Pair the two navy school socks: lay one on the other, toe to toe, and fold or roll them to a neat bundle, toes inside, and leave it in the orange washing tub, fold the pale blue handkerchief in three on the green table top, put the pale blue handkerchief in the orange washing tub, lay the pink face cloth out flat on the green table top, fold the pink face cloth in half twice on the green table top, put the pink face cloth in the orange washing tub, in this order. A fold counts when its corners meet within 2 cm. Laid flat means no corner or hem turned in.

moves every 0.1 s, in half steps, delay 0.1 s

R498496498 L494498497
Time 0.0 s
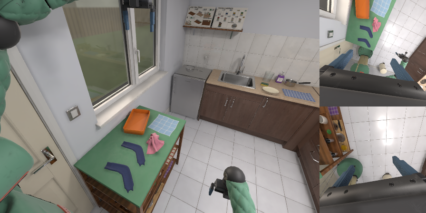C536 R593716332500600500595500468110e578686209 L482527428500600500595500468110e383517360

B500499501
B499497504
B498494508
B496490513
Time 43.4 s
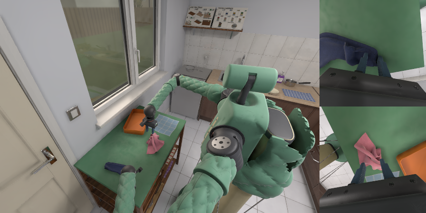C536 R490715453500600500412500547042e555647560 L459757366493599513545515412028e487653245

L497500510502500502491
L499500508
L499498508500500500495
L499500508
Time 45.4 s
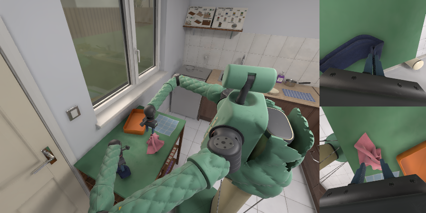C536 R490715453500600500412500547042e555646560 L442747390517596478557472423005e461656281

L479524534479498488500
L485520525485498490500
L493510511492500495500
L500502504
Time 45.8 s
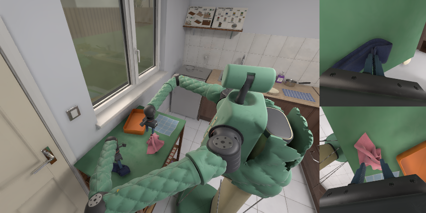C536 R490715453500600500412500547042e555646560 L438752397526591467555458428005e454660299

hold
hold
L502496502500500500540
L502496502500500500540
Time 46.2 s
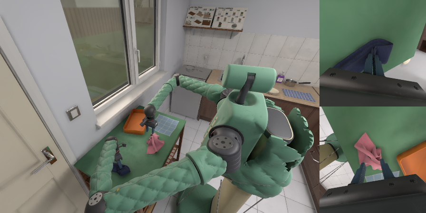C536 R490715453500600500412500547042e555646560 L437752397526590466555457428005e454661300

L502496500500500500540
L502496500500500500540
L502496500500500500520
hold
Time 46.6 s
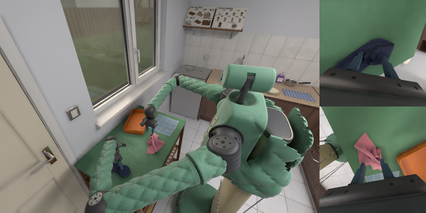C536 R490715453500600500412500547042e555646560 L437752397526590466554457428056e454661300

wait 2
L502494502
L497472510
L492448515500496502500
L501436508505484513500
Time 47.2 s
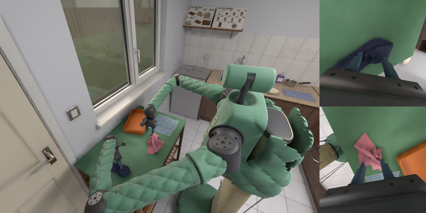C536 R490715453500600500412500547042e555646560 L437750398527590466554457428056e454660300

L517440496512468525500
L528444485517456532500e523478428
L532452483521450532500e527480428
L530456485521450530500
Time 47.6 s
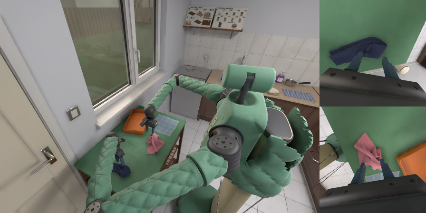C536 R490715453500600500412500547042e555646560 L439737397516597480577475442056e456655290

L527462489522454524500
L523468492518462518500
L517472494515470516500
L510484497509484509500
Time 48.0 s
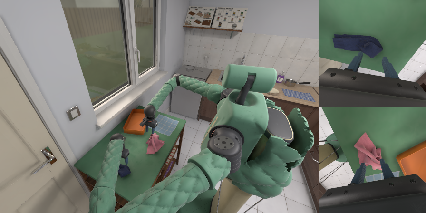C536 R490715453500600500412500547042e555646560 L444730395502600497594497467056e463652275

L506494499504494502500
hold
hold
L511526493501504506500
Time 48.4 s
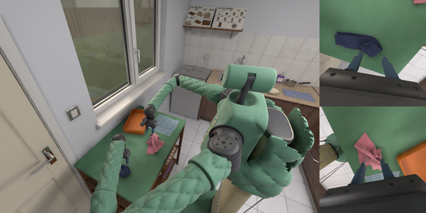C536 R490715453500600500412500547042e555646560 L445729394500600500596500472056e465651271

L519556486505506515500
L526576480506508519500e513524487
L526580480506510519500e513526489
L519576486505508515500
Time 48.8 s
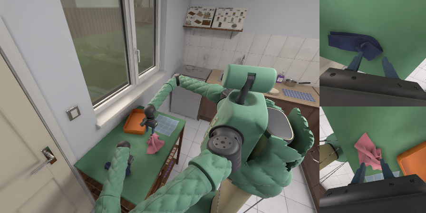C536 R490715453500600500412500547042e555646560 L448741391490599504594510468056e468654268

L513570489503504508500
L508552497
L504536500500500502500
L502518500
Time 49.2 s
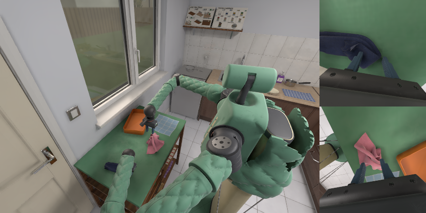C536 R490715453500600500412500547042e555646560 L451755389486599506592516465056e470660267

hold
hold
hold
hold
L500502500500500500491
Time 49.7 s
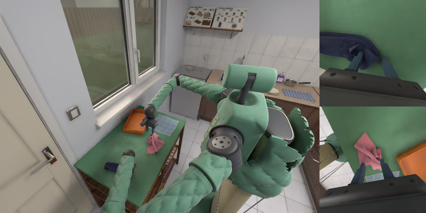C536 R490715453500600500412500547042e555646560 L450756389485599506592516465056e470661267

L498502502
L496502502
L496500504500500502491
L494500503
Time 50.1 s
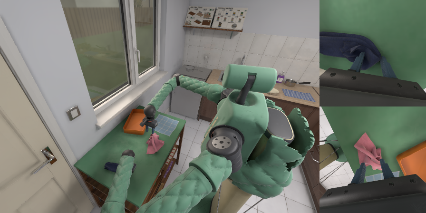C536 R490715453500600500412500547042e555647560 L450756389486599506593515465047e470661267

L494500503500500502491
L494498503
L498498504500500500491
L496500504
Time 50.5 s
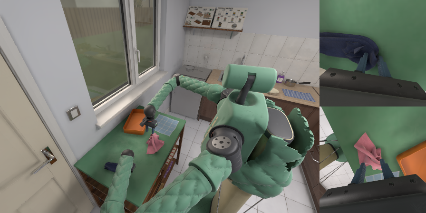C536 R490715453500600500412500547042e555647560 L448756390485599506592516465029e470661268

L496500504500500500491
L496500504
L498502504500500498494
L496502504
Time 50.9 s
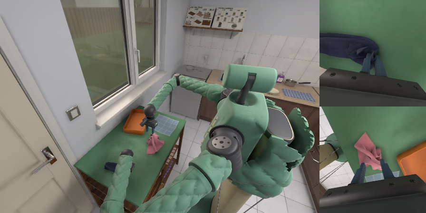C536 R490715453500600500412500547042e555646560 L447756391484599506592517465013e469661269

L496502504498500500496
L496502504
L494502503
L494502503
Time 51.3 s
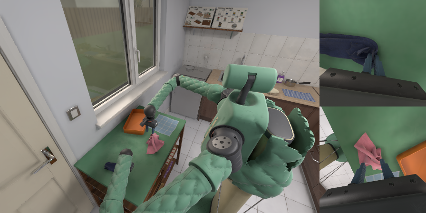C536 R490715453500600500412500547042e555647560 L446756391485599505592516465008e469661270

L494502503
L496502502
hold
hold
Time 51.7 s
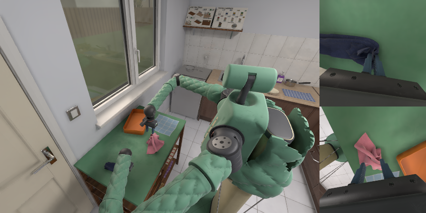C536 R490715453500600500412500547042e555647560 L445756392485599505592516465008e468661270

hold
L498498502500500498505
L489476507494500483500
L479452514489500471500
L462438522489500471500e465476549
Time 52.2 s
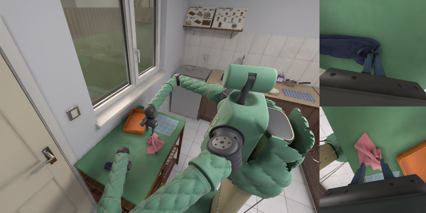C536 R490715453500600500412500547042e555647560 L443753392493600503593508465008e467661271

L447438525492500475500e464478555
L437454526492500477500e463488565
L431474525490500475500
L427496525489502471500
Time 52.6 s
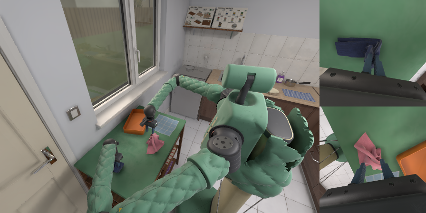C536 R490715453500600500412500547042e555646560 L431743397512599496593488465008e461656280

L429514525489500469500
L435524526489500469500
L443524522489500471500
L456522518490500475500
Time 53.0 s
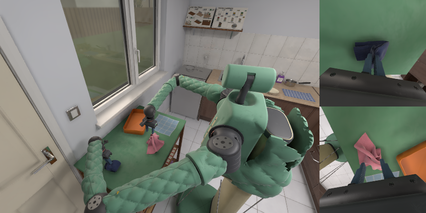C536 R490715453500600500412500547042e555646560 L416747403535593489587464467008e454660298

L469516513492500481500
L485508505
L498500502498500498500
L502496498500500500500
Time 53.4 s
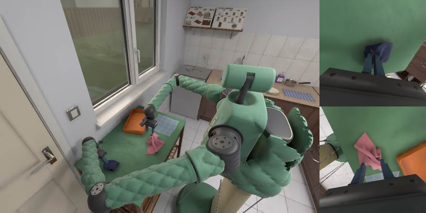C536 R490715453500600500412500547042e555646560 L410751405545588485582452469008e451664311

hold
hold
L504498502500500500540
L504498500500500500540e496502520
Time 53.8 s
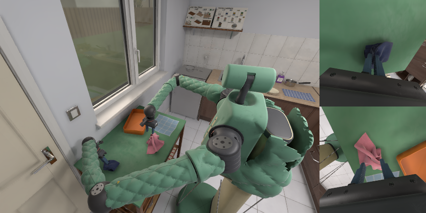C536 R490715453500600500412500547042e555646560 L409750405545588485582452469008e451664311

L504496500500500500540
L502494500500500500540
L502496500500500500540
L502496500500500500534
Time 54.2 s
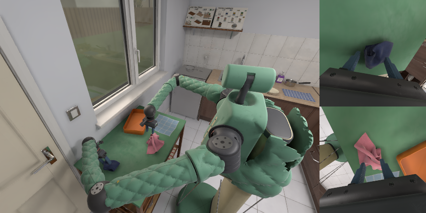C536 R490715453500600500412500547042e555646560 L410751405546588485582452469081e451663311

hold
hold
hold
hold
L500494502
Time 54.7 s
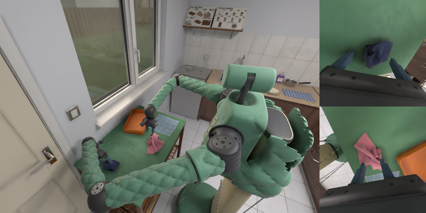C536 R490715453500600500412500547042e555646560 L410750405546588485582452469103e451663311

L494474503
L489450505502500504500
L502436502506500521500
L519434494512500537500
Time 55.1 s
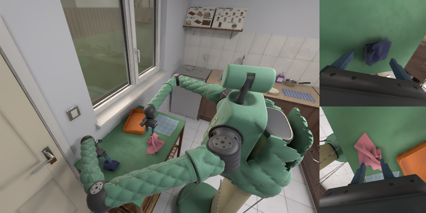C536 R490715453500600500412500547042e555646560 L408746405545588485582453469104e451661311

L529436489516500546500e516460423
L529438489515500548500e519462426
L525448492514500542500e518474443
L520460496513500531500
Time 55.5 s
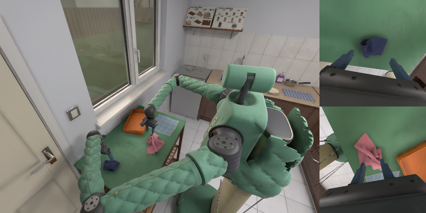C536 R490715453500600500412500547042e555646560 L412733403515599494592484465104e455652293

L512478501506500519500
L504490500
hold
hold
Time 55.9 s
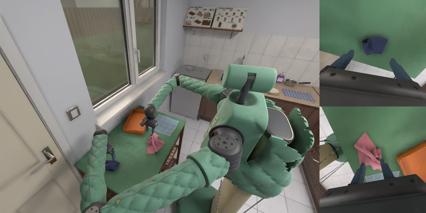C536 R490715453500600500412500547042e555646560 L415728403499600500594500465104e457649286

hold
hold
L504494500
L504494500
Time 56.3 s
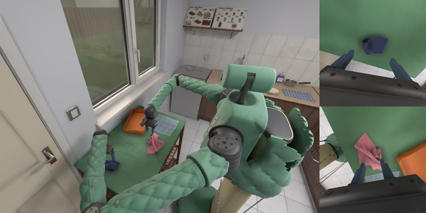C536 R490715453500600500412500547042e555646560 L415728403500600500594500465104e458649285

hold
hold
L506528505502500500506
L509562507
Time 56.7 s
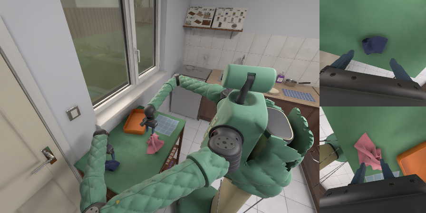C536 R490715453500600500412500547042e555646560 L415727403500600500594500465104e458649285

L511584509
L509586509e493538533
L507580507
L504568504
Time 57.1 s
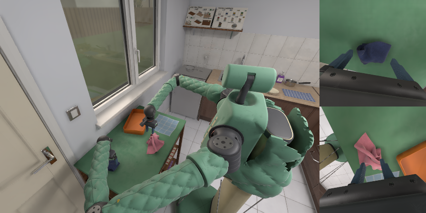C536 R490715453500600500412500547042e555646560 L416746404500600500594500465110e457656288

L504552500
L504536500
L504518500
hold
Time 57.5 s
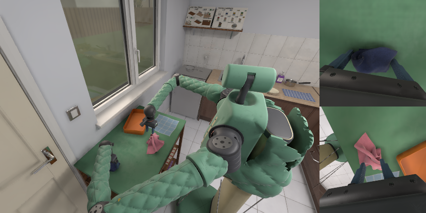C536 R490715453500600500412500547042e555646560 L417757405500600500594500465110e457661291

hold
hold
hold
L502496500500500500495
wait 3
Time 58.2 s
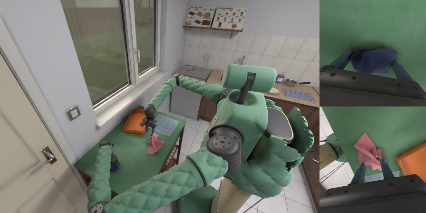C536 R490715453500600500412500547042e555646560 L417757405500600500594500465105e458662291

L502496500500500502495
hold
L502496502500500500495
hold
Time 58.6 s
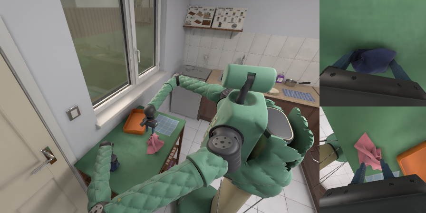C536 R490715453500600500412500547042e555646560 L417757405500600500594500465095e458662291

L502498500500500500495
hold
L502496500500500500495
hold
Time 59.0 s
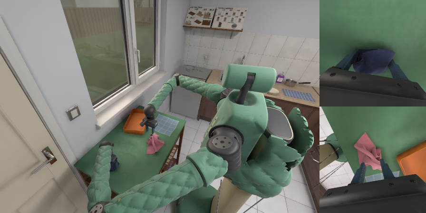C536 R490715453500600500412500547042e555646560 L416757405500600501594500465090e458662291

L502496500500500502495
hold
L504496500500500500495
hold
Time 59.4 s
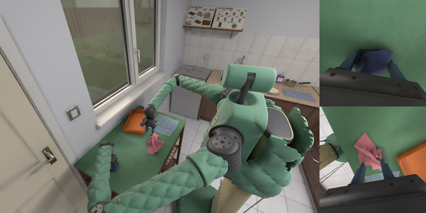C536 R490715453500600500412500547042e555646560 L416757405500600501594501465075e458662291

L502496502498500500495
hold
L502498500500500500495
hold
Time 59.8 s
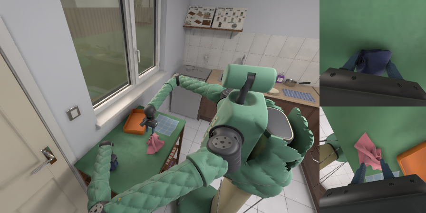C536 R490715453500600500412500547042e555646560 L416757405500600500594500465065e457662291

L504496500500500500495
hold
L502496502500500500495
hold
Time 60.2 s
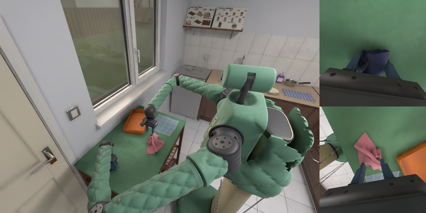C536 R490715453500600500412500547042e555646560 L417757405500600500594500465056e457662291

L502496500500500502495
hold
L504496500500500500495
hold
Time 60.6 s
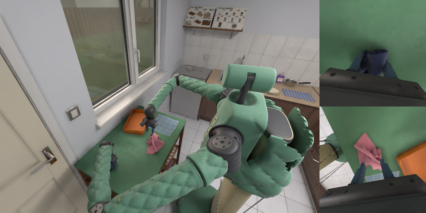C536 R490715453500600500412500547042e555646560 L416757405500600500594500465046e457662291

L502498500500500500495
hold
L502496500500500500495
hold
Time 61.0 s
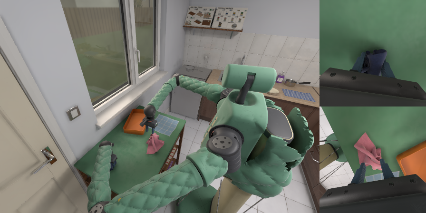C536 R490715453500600500412500547042e555646560 L416757405500600500594500465037e457662291

L502496500500500500495
hold
L504498500500500500495
hold
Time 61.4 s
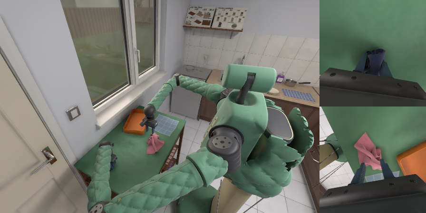C536 R490715453500600500412500547042e555646560 L416757405500600500594500465028e458662291

L502498500500500500495
hold
L502496500500500502495
hold
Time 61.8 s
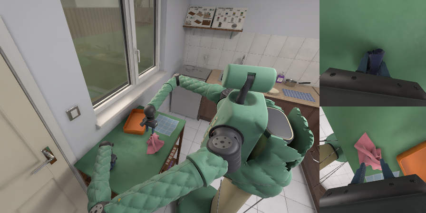C536 R490715453500600500412500547042e555646560 L416757405500600500594500465025e458662291

L504498500500500500495
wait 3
L502496500500500500495
hold
hold
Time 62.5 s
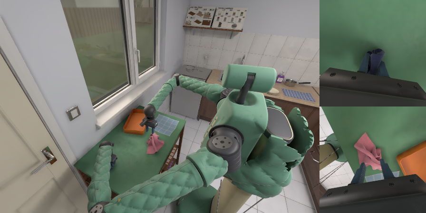C536 R490715453500600500412500547042e555646560 L416757405500600501594500465020e458662291

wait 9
L502500502
hold
hold
hold
L502466500
